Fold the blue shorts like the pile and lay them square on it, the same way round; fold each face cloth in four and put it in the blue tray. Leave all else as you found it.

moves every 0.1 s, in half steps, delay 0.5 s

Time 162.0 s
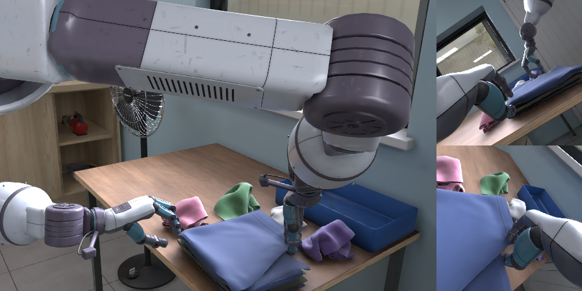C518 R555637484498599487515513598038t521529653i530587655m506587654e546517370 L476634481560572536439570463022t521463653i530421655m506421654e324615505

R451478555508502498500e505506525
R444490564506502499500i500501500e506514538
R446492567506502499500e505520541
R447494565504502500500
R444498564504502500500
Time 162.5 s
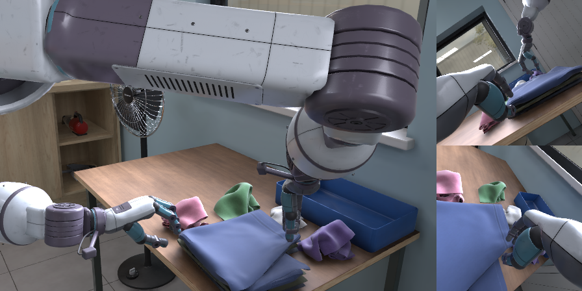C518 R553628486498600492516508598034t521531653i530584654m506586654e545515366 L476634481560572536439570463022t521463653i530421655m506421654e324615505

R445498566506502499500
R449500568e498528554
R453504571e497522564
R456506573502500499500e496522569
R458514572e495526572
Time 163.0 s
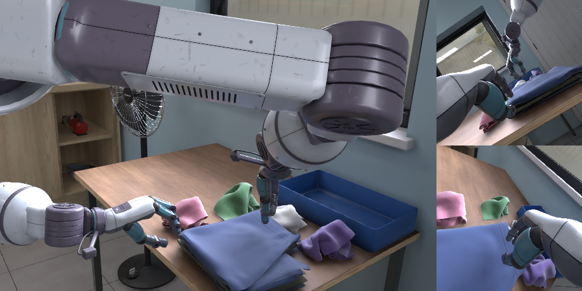C518 R538626503499600497518503598034t521531653i530585654m506585654e547519375 L476634481560572536439570463022t521463653i530421655m506421654e324615505

R460518571e493528573
R463522572e488530571
R467532567e483534567
R476544551e482538554
R484556532e484542537
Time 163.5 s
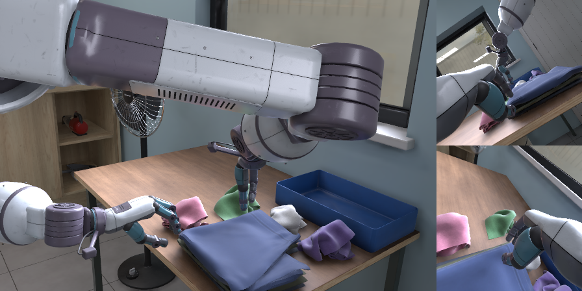C518 R526626522499600499519501598034t521531653i530585654m506585654e546526391 L476634481560572536439570463022t521463653i530421655m506421654e324615505

R494552517e487538521
R496540509e489530513
R499522503
R498510501
hold
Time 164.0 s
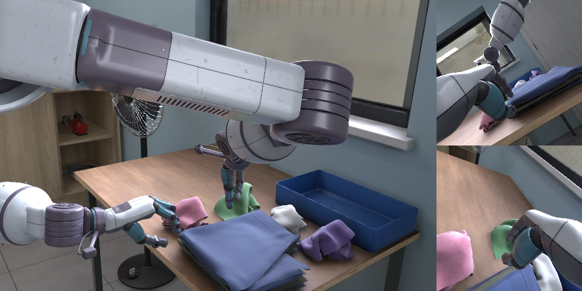C518 R517635538499600499519501598033t521531653i530585654m506585654e543534410 L476634481560572536439570463022t521463653i530421655m506421654e324615505

hold
hold
hold
hold
hold
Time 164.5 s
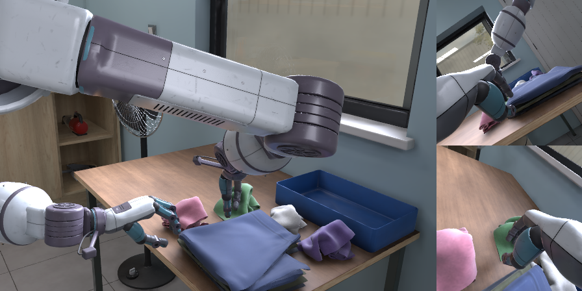C518 R517642540499600499519501598033t521531653i530585654m506585654e540540413 L476634481560572536439570463022t521463653i530421655m506421654e324615505

hold
R500504500
R501506502
R502510503
R500510504
R499512503502500499500
R499510503
R501510502
R501506502
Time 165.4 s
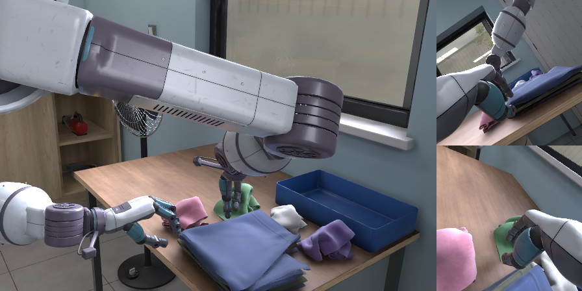C518 R517643540499600500519501598033t521531653i530585654m506585654e540541413 L476634481560572536439570463022t521463653i530421655m506421654e324615505

hold
hold
hold
R500502500
R500504500
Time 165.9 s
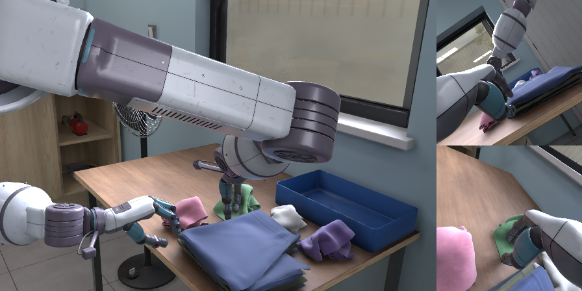C518 R517645541500600500519500598033t521531653i530585654m506585654e540543414 L476634481560572536439570463022t521463653i530421655m506421654e324615505

Ri500501500
R500504500
R501504502i500501501
Rm500501501
R500504500
R500506500
hold
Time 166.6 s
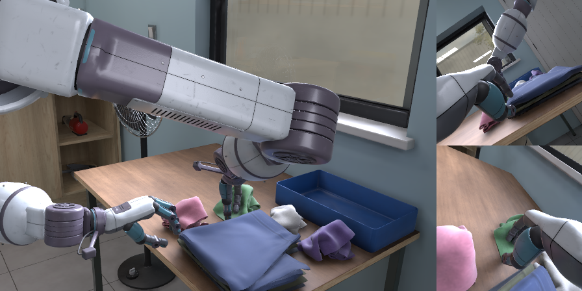C518 R517646541500600501519499598033t521531653i530585654m506585654e539543414 L476634481560572536439570463022t521463653i530421655m506421654e324615505

Ri500501500
Rm500501500
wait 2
Rt500502500i500496500m500497500
Rt500504500i500494500m500495500
R502506499t500504500i500494500m500495500
Rt500504500i500494500m500495500
R501506497t500503500i500493499m500495500
Rt500503500i500493499m500495500
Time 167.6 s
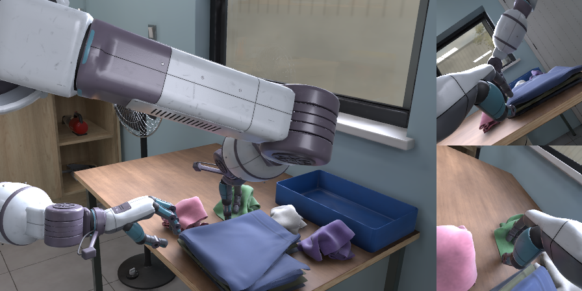C518 R517646541500600501519499598033t521531653i530584655m506585654e539544414 L476634481560572536439570463022t521463653i530421655m506421654e324615505

Rt500504500i500494500m500495500
Rt500504500i500495500m500495500
R500506500t500504500i500494500m500495500
Rt500504500i500493500m500495500
Rt500504500i500494500m500495500
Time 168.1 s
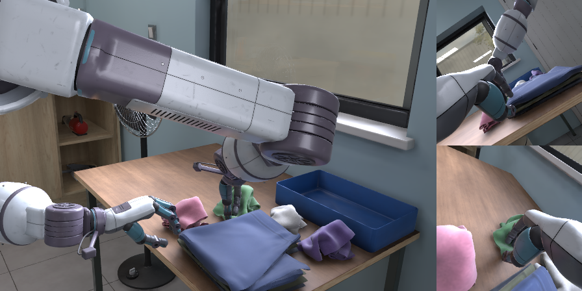C518 R517647541500600501519499598019t522537653i530576655m506576654e539544414 L476634481560572536439570463022t521463653i530421655m506421654e324615505

R501508497t499504500i500493499m500495500
Rt499505500i500493499m500495500
Rt500506500i500497499m500494500
R501506497t500503499i500496498m500499499
R501506497t501514496i500490497m500495498
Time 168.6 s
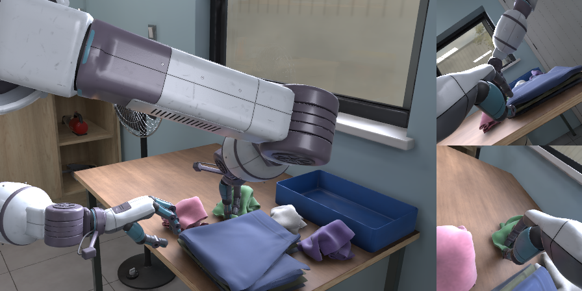C518 R517646542500600501519499598006t522542653i530568656m506569655e539544414 L476634481560572536439570463022t521463653i530421655m506421654e324615505

Rt502526491i499484494m501492496
R501506497t503534487i499479491m501489495
hold
R502506499
hold
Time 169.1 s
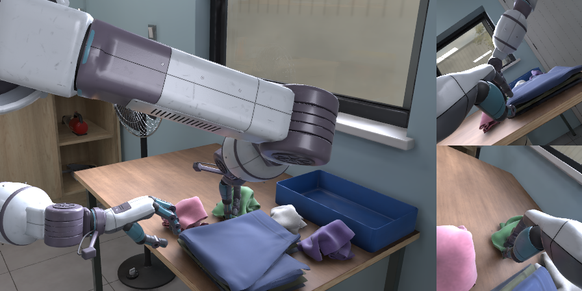C518 R517647541500600501519499598001t522542654i530562655m506564655e539544414 L476634481560572536439570463022t521463653i530421655m506421654e324615505

hold
hold
R503508498
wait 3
R502506499
hold
hold
Le493502488
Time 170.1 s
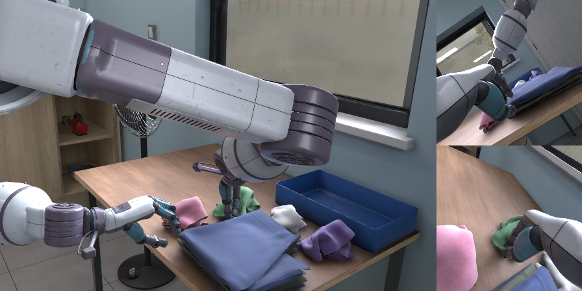C518 R517647541500600500519500598000t521544654i528562655m506561654e539544414 L476634481560572536439570463022t521463653i530421655m506421654e324615505

Le483502462
Le473504440
Le472502431
Le473500428
Le475498427
L500500500e478498425
Le480496424
R502504499 L498498501e483494429
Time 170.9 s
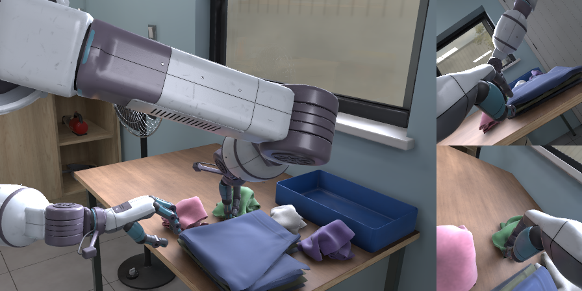C518 R517647541500600500519500598000t521544654i528562655m506561654e539544414 L476634481560572536438570463022t521463653i530421655m506421654e321615498

R502494499 L491492508e479492463
R503478501 L481484515500502500500e474488503
R503458505502500499500 L469476527500506500500
R500442509503500498500 L461470533499506498500
R495438507503500498500 L454466540500506500500
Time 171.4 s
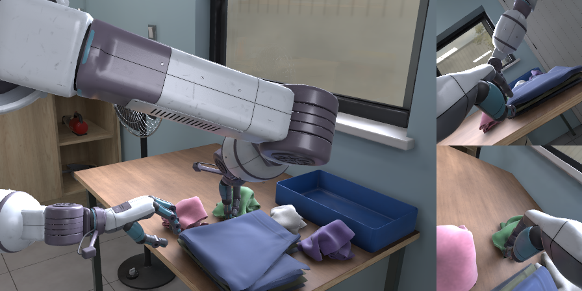C518 R517647541500600500519500598000t521544654i528562655m506561654e539544414 L476634481559572536438569463022t521463653i530421655m506421654e315615479

R495430507504500500500e512466493 L452462546500508500500
R498426508504500500500e513460490 L454460553500508500500
R497430506506500499500e510466490 L455464555500508500500
R493432508509500500500e509476483 L458468560500512500500
R492434507512500498500e507484480 L459470562500514500500
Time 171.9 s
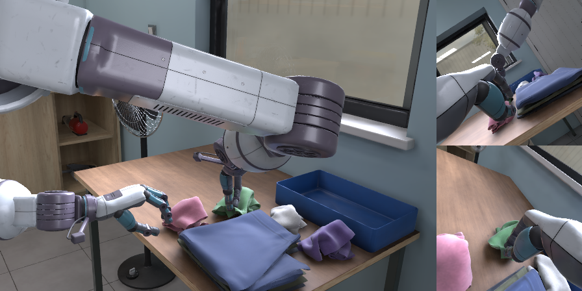C518 R517637542501600502519498598000t521545654i528562655m506561654e540540413 L469628486561572533437570465022t521463653i530421655m506421654e307611480

R493436508514500497500 L463468565502514499500
R492436509514500497500 L466468565502514499500e460420596
R491442508513500499500 L467472567500514500500e465412596
R492442509513500499500 L471472570500514500500e468410585
R492440509514500497500 L471474570502514499500e472410571
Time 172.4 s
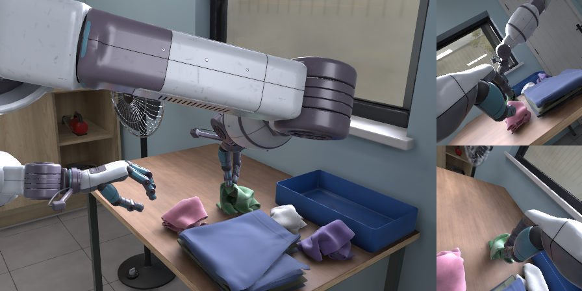C518 R516618544502600509519491598000t521545654i528562655m506561654e543532409 L458618501564572527434569471022t521463653i530421655m506421654e294598501

R490438510514500497500 L473474570502514499500
R489436509515500498500 L474476572500514500500
R492430509517500497500e504492486 L477476573501516497500
R493430508517500497500 L479480572501516497500e468482468
R491426508517500497500 L481484568502516499500
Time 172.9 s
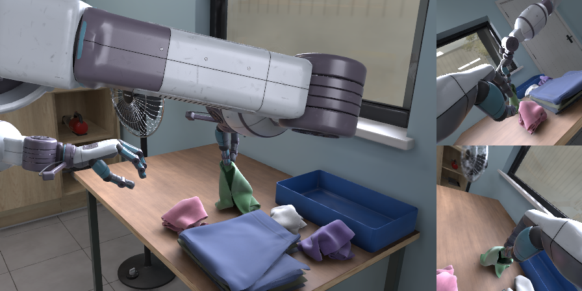C518 R514602547505598521519478596000t521545654i528562654m506560654e544530404 L449610518567572518431570481022t521463653i530421655m506421654e284576527

R491422508517500497500 L485484566500516500500
R490428506517500497500 L488488564500516500500
R491426505519500496500 L494488566500518500500
R490424503519500496500e502496487 L497490564500518500500
R489424501519500496500e503492489 L501490562500516500500
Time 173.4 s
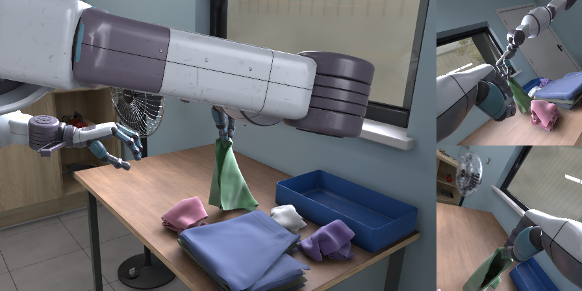C518 R512583550507593535518464592000t521545654i528562654m506560654e545528400 L443603536570571508430571492022t521463653i530421655m506421654e276560533

R489424501517500497500 L504490560500516500500
R488426500516500496500 L506492559500518500500
R489424501516500496500 L509494557500516500500
R488432500517500497500e501496493 L510496550500514500500
R490440499515500498500 L510496542500514500500
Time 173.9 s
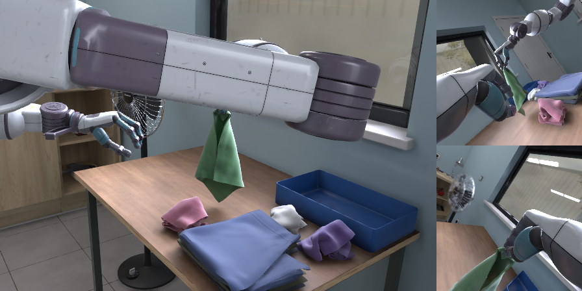C518 R509563552510586550517449585000t521545654i528561654m506560654e546528396 L440600553570571497429570503022t521463653i530421655m506421654e276566527

R492450498512500498500 L508498535500512500500
R495464498508500498500 L508500526500508500500
R498482501 L505502513
hold
L500500500
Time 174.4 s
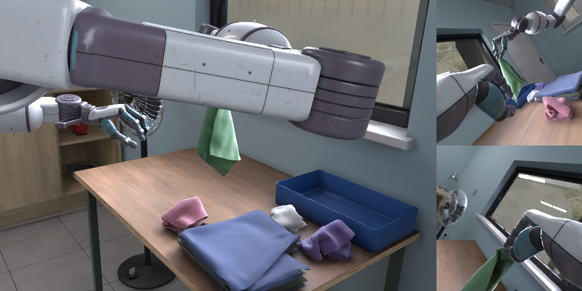C518 R506543552513578562515437576000t521545654i528561654m506560654e546526395 L442598567569571486431571514022t521463653i530421655m506421654e284570535

R499500498
hold
R500500500
hold
hold
